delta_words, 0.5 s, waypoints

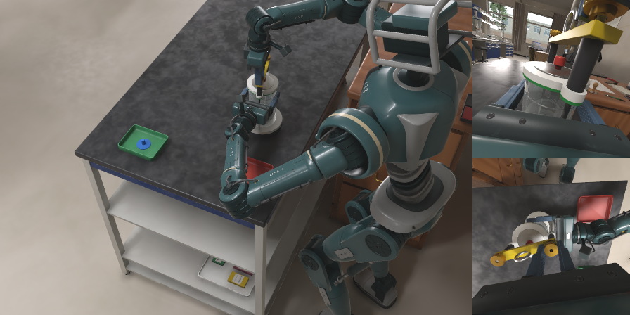R 42 1155 1315, 1 100 0, -26 0 -97, 24. L 55 1267 1373, 41 -1 91, 91 0 -41, 89. Base. Camera 1415, -2 76 65, 100 3 0

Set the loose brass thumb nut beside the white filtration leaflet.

R right 9 up 36 away 14 cw 3 close 8 L right 0 tipaway 0 close 9 B500500500
